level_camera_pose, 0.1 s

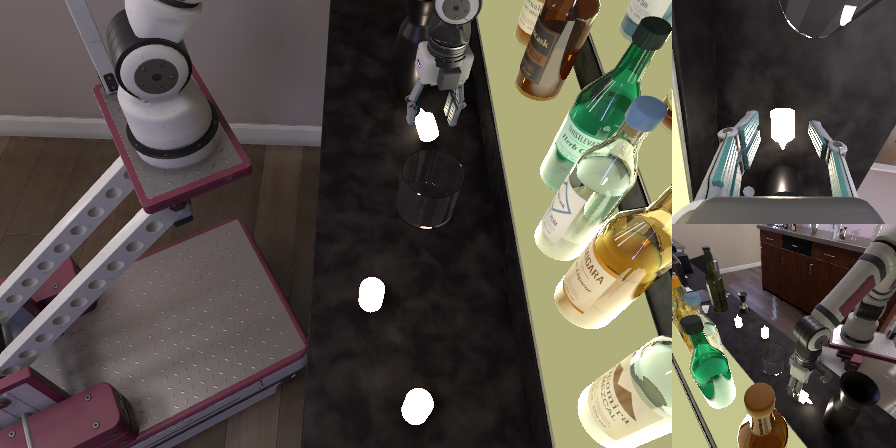R 187 710 716, -1 100 0, -99 -1 -15, 63. Camera 777, 1 83 55, 100 -1 0
R547678429499600500401499485063

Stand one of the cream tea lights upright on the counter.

hold
